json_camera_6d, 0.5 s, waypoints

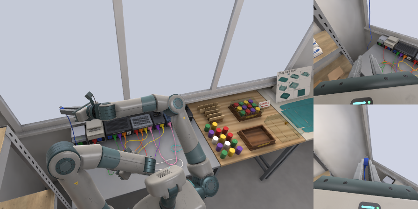R -453 30 993, -91 -1 41, 38 -40 83, 17. L -239 303 1024, -77 16 62, 40 -64 65, 30. Base. Camera 1348, 3 -71 -71
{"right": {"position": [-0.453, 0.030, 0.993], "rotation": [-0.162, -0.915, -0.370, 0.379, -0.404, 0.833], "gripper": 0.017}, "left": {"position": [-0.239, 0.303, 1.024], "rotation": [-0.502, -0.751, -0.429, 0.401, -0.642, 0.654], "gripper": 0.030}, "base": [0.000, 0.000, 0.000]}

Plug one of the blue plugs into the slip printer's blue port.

{"right": {"position": [-0.437, 0.126, 1.018], "rotation": [-0.360, -0.911, -0.201, 0.430, -0.353, 0.831], "gripper": 0.000}, "left": {"position": [-0.239, 0.303, 1.024], "rotation": [-0.501, -0.751, -0.430, 0.401, -0.642, 0.654], "gripper": 0.030}, "base": [0.000, 0.000, 0.000]}
